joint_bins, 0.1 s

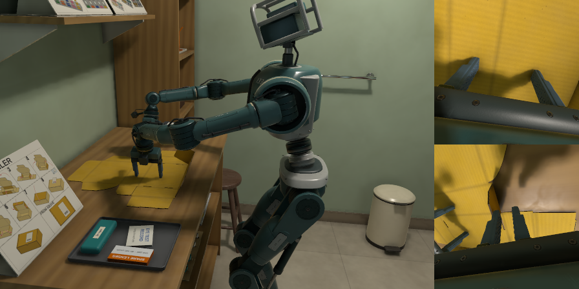R joints 74 27 -78 55 93 -76 23, 601 -164 69, 1 32 -95, 3 -95 -32, 20. L joints 73 16 -90 64 88 -67 -44, 544 31 17, 0 -26 -97, -100 0 0, 89. Torso joints 395. Base. Camera 111 1383 649, 11 -94 -34, -99 -12 2

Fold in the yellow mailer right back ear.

127 122 128 126 126 130 132 46 128 128 128 128 128 128 128 209 128 128 128 128
